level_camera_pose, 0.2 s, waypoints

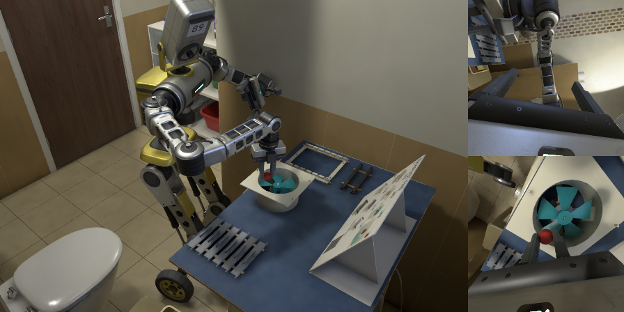R 104 837 1062, 0 100 -1, 97 1 23, 27. L 30 646 1219, -37 -2 -93, -31 -94 15, 110. Base. Camera 1810, -1 58 81, 100 1 0
R526709516500600499597501523027 L507661555463498407469406515110 B500500500

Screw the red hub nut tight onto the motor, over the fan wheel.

R531710518500600499592501538023 L508662555463497407469406515110
